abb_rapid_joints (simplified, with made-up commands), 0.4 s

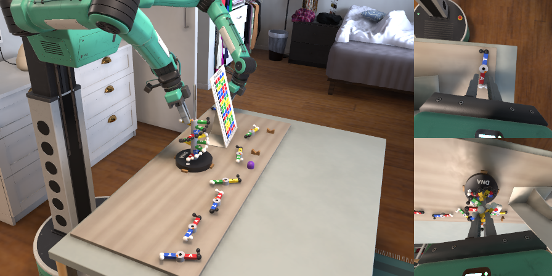R joints 101 14 -128 118 55 -55 101, 490 -12 186, 36 12 -93, -31 95 0, 11. L joints 81 59 -121 90 95 -71 23, 465 446 65, -37 4 -93, 11 99 0, 21. Torso joints 778. Base. Camera 1040 -1094 770, -35 81 -48, 91 41 3
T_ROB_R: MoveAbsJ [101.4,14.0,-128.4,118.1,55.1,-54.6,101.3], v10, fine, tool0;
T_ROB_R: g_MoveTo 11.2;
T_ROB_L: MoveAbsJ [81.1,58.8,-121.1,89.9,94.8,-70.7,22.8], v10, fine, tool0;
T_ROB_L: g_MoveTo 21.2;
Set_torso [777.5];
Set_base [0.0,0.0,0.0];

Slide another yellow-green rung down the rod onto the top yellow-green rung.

T_ROB_R: MoveAbsJ [101.3,13.9,-128.4,117.9,55.3,-54.5,101.1], v10, fine, tool0;
T_ROB_R: g_MoveTo 24.9;
